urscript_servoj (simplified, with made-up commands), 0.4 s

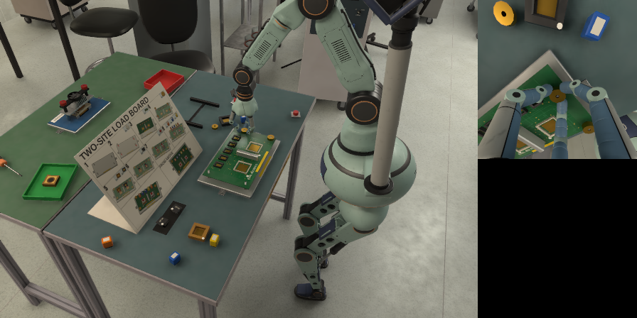R joints 4 19 123 2 30 163, 381 -28 47, 0 1 -100, -98 -20 0, 19, tips 0 -17 146, 17 3 145, -10 15 145. Torso joints 275. Base. Camera 160 1122 987, 15 -71 -68, -98 -21 1
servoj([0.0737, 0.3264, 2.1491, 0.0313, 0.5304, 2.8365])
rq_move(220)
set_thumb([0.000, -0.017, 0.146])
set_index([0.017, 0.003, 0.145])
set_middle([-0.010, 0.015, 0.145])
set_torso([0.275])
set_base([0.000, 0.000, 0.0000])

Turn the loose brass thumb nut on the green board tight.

servoj([0.0693, 0.3237, 2.1502, 0.0114, 0.5293, 2.9714])
rq_move(251)
set_thumb([0.000, 0.006, 0.134])
set_index([-0.010, 0.004, 0.132])
set_middle([0.007, -0.019, 0.124])
